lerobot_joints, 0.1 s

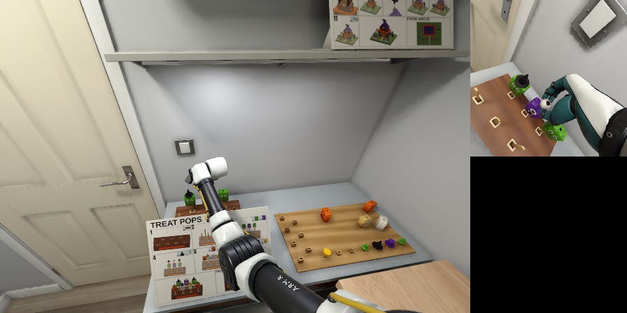R joints 45 -8 62 -3 -68 -4, 679 -149 189, 5 0 -100, 99 14 5, 19, tips 15 27 125, 24 61 126, 7 61 125, -10 41 60, -22 41 55. Torso joints 456. Base. Head -23 33. Camera 75 -38 759, 77 -33 -55, -40 -92 0
{"j1.pos": 45.2, "j2.pos": -7.6, "j3.pos": 62.5, "j4.pos": -3.1, "j5.pos": -67.7, "j6.pos": -4.4, "grip.pos": 20, "thumb_x.pos": 15.5, "thumb_y.pos": 27.1, "thumb_z.pos": 124.5, "index_x.pos": 24.1, "index_y.pos": 61.4, "index_z.pos": 125.6, "middle_x.pos": 6.8, "middle_y.pos": 61.3, "middle_z.pos": 125.1, "ring_x.pos": -9.8, "ring_y.pos": 41.1, "ring_z.pos": 60.1, "little_x.pos": -21.8, "little_y.pos": 40.6, "little_z.pos": 54.5, "t1.pos": 455.8, "forward.pos": 0.0, "left.pos": 0.0, "turn_left.pos": 0.0, "pan.pos": -23.4, "tilt.pos": 32.9}

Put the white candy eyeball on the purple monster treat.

{"j1.pos": 45.1, "j2.pos": -7.4, "j3.pos": 61.3, "j4.pos": -3.0, "j5.pos": -66.5, "j6.pos": -4.5, "grip.pos": 5, "thumb_x.pos": 16.6, "thumb_y.pos": 32.8, "thumb_z.pos": 123.5, "index_x.pos": 23.5, "index_y.pos": 57.4, "index_z.pos": 124.4, "middle_x.pos": 6.2, "middle_y.pos": 59.8, "middle_z.pos": 124.4, "ring_x.pos": -9.9, "ring_y.pos": 41.3, "ring_z.pos": 60.7, "little_x.pos": -21.5, "little_y.pos": 40.1, "little_z.pos": 55.0, "t1.pos": 455.8, "forward.pos": 0.0, "left.pos": 0.2, "turn_left.pos": 0.0, "pan.pos": -23.4, "tilt.pos": 32.9}
